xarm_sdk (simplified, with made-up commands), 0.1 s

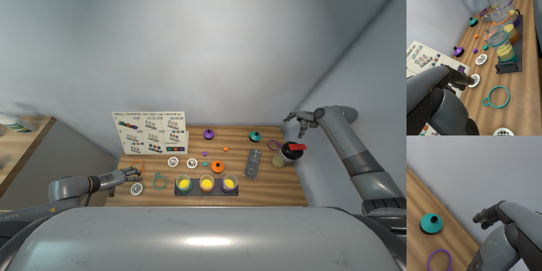R 546 -491 1052, -6 0 -100, 97 22 -6, 96, tips 17 -13 121, 29 106 123, 6 107 124, -13 40 67. L 256 361 989, 0 1 -100, -64 77 1, 96, tips 17 20 118, 30 -112 121, 6 -115 120, -19 -114 117. Base. Head 0 58. Camera 119 0 1654, 53 0 -85, 0 -100 0
right.set_servo_cartesian([546.3, -490.6, 1052.1, -176.5, -0.6, 102.9])
right.set_gripper_position(850)
right.move_thumb(17.4, -13.0, 121.5)
right.move_index(29.1, 106.5, 123.3)
right.move_middle(5.6, 107.4, 124.5)
right.move_ring(-13.1, 40.2, 67.1)
left.set_servo_cartesian([256.5, 361.2, 989.2, 179.7, 0.2, -140.5])
left.set_gripper_position(850)
left.move_thumb(17.1, 19.8, 117.9)
left.move_index(29.7, -112.1, 120.8)
left.move_middle(5.6, -114.6, 120.3)
left.move_ring(-18.7, -114.0, 116.6)
base.move(0.0, 0.0, 0.0)
head.move(0.0, 58.1)

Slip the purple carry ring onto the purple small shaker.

right.set_servo_cartesian([549.0, -491.2, 1051.9, -177.0, -0.6, 93.9])
right.move_thumb(17.3, -13.6, 121.5)
right.move_index(28.9, 107.2, 123.0)
right.move_middle(5.6, 107.3, 124.5)
right.move_ring(-13.0, 40.2, 67.0)
left.set_servo_cartesian([256.6, 361.3, 989.1, 179.7, 0.2, -140.5])
left.move_thumb(16.9, 20.5, 117.5)
left.move_index(30.6, -116.1, 118.3)
left.move_middle(5.6, -114.0, 120.4)
left.move_ring(-18.7, -113.9, 117.3)
base.move(-0.1, 0.0, 0.0)
